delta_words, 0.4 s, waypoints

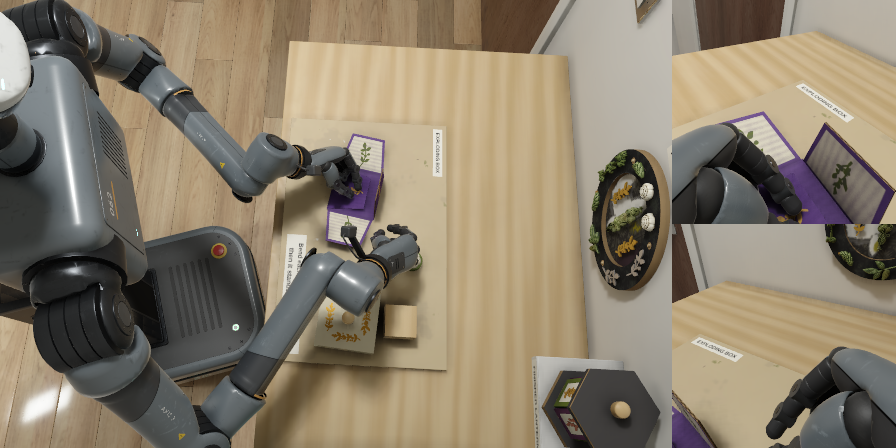R 114 1114 324, -16 81 56, 98 7 18, 0, tips 17 36 124, 24 56 125, 6 44 75, -13 40 67. L 46 1150 432, 50 74 -45, -48 -20 -85, 0, tips 17 -36 123, 24 -56 125, 6 -44 75, -13 -40 66. Base. Camera 1181, 1 96 29, 100 -1 0

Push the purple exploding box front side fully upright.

R left 48 up 2 near 22 tipnear 3 cw 16 tipleft 1t500500500i500500500m500500500r500500500 L left 19 up 20 away 1 tipaway 0 open 1t500500500i500498500m500500500r500500500 B500500500
